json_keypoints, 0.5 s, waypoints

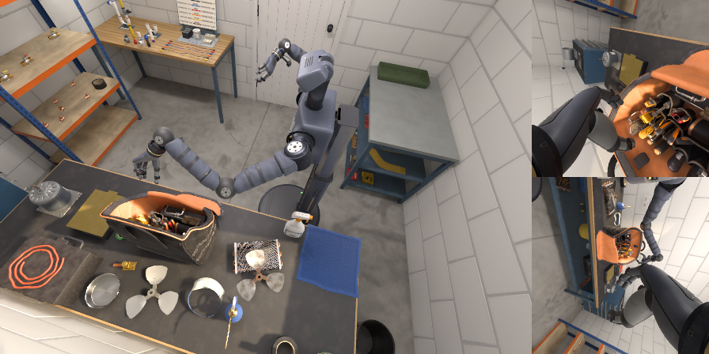R 387 -355 481, 79 16 -59, -24 97 -6, 50, tips 15 14 124, 24 79 125, 7 80 125, -10 41 66, -21 39 59. L 661 438 440, -6 64 -76, -95 19 24, 70, tips 15 -4 124, 24 -89 125, 6 -89 125, -10 -40 66, -21 -39 59. Base. Camera 108 822 1250, 8 -54 -84, -97 -23 5
{"right": {"points": [292.1, -374.2, 551.4, 395.6, -388.8, 482.8, 378.6, -320.6, 478.7], "thumb": [14.7, 14.1, 124.2], "index": [23.7, 79.3, 125.0], "middle": [6.7, 79.7, 125.2], "ring": [-9.7, 40.7, 65.7], "little": [-21.0, 38.7, 59.4]}, "left": {"points": [669.0, 360.5, 531.6, 618.7, 446.3, 450.8, 704.3, 429.0, 429.2], "thumb": [14.6, -4.2, 124.4], "index": [24.2, -88.9, 125.5], "middle": [6.4, -89.5, 125.1], "ring": [-10.1, -39.9, 65.9], "little": [-21.3, -39.5, 59.2]}, "base": [0.0, 0.0, 0.000]}

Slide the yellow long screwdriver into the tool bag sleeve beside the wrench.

{"done": true}
